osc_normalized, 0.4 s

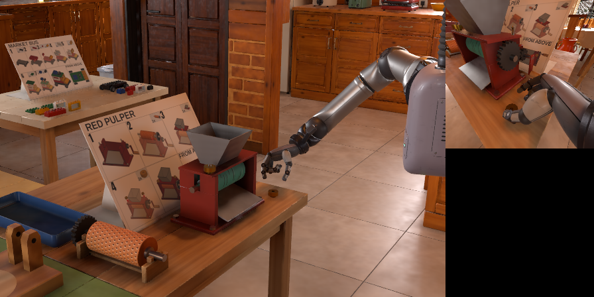R 450 -318 58, 1 72 -69, 100 -3 -1, 29, tips 13 11 104, 13 67 105, 5 36 62, -9 34 55. Base. Camera 209 1218 656, 24 -92 -32, -97 -25 1

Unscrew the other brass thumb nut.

[-0.010, 0.026, 0.151, -0.364, 0.086, -0.068, 0.29, 0.000, 0.000, 0.000, 0.000, 0.000, 0.000, 0.000, 0.000, 0.000, 0.000, 0.000, 0.000, 0.000, 0.000, 0.000]
